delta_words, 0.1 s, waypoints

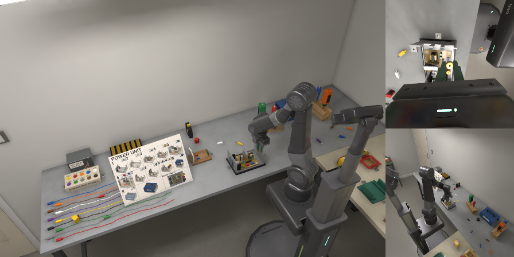R 293 1329 1247, 0 100 0, 47 0 -88, 16. Base. Camera 1470, -5 67 74, 100 8 0

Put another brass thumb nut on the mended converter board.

R left 10 down 60 tipaway 0 close 16 B500500500
